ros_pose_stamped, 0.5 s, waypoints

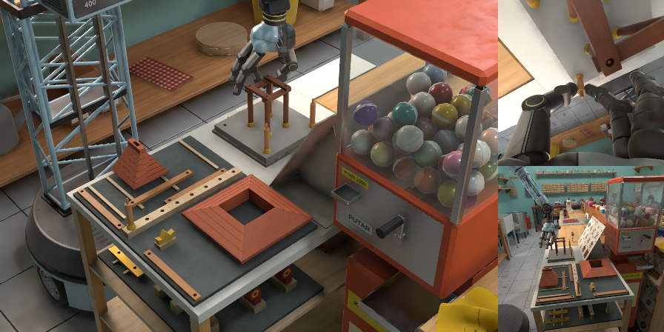R 584 210 941, -4 -5 -100, -53 -85 6, 10, tips 0 -18 175, 30 94 176, 0 15 178, -30 95 176. Camera 1872 -1013 2041, -59 52 -62, 68 74 -2
pose: {position: {x: 0.5836, y: 0.2104, z: 0.9410}, orientation: {x: 0.960, y: -0.277, z: -0.012, w: 0.028}}
gripper: {position: 0.0095}
thumb: {thumb_x: 0.0000, thumb_y: -0.0177, thumb_z: 0.1751}
index: {index_x: 0.0303, index_y: 0.0944, index_z: 0.1762}
middle: {middle_x: 0.0000, middle_y: 0.0151, middle_z: 0.1777}
ring: {ring_x: -0.0303, ring_y: 0.0946, ring_z: 0.1758}

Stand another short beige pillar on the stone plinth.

pose: {position: {x: 0.5832, y: 0.2104, z: 0.9410}, orientation: {x: 0.960, y: -0.277, z: -0.012, w: 0.028}}
gripper: {position: 0.0194}
thumb: {thumb_x: 0.0000, thumb_y: -0.0233, thumb_z: 0.1752}
index: {index_x: 0.0303, index_y: 0.0963, index_z: 0.1752}
middle: {middle_x: 0.0000, middle_y: 0.0206, middle_z: 0.1778}
ring: {ring_x: -0.0303, ring_y: 0.0966, ring_z: 0.1748}
